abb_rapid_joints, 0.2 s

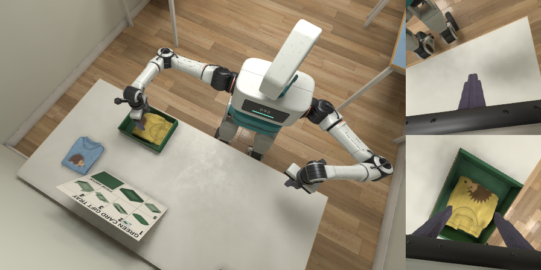R joints 119 101 -104 101 -93 106 78, 305 -569 124, -2 -2 -100, -98 -21 2, 105. L joints 99 53 -78 117 -76 105 -136, 381 222 182, 0 0 -100, 37 93 0, 0. Torso joints 282. Base. Camera 679 -119 1196, -35 -11 -93, -36 93 3
T_ROB_R: MoveAbsJ [119.4,100.5,-104.2,101.1,-93.4,106.4,78.4], vmax, fine, tool0;
T_ROB_R: g_MoveTo 104.6;
T_ROB_L: MoveAbsJ [99.2,53.4,-78.3,117.2,-76.0,104.5,-135.7], vmax, fine, tool0;
T_ROB_L: g_MoveTo 0.0;
Set_torso [281.5];
Set_base [0.0,0.0,0.0];

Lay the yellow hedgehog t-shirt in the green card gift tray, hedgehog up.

T_ROB_R: MoveAbsJ [118.3,100.5,-104.0,102.3,-93.4,105.9,70.5], vmax, fine, tool0;
T_ROB_R: g_MoveTo 99.6;
T_ROB_L: g_MoveTo 0.4;
Set_base [-0.2,0.0,0.0];
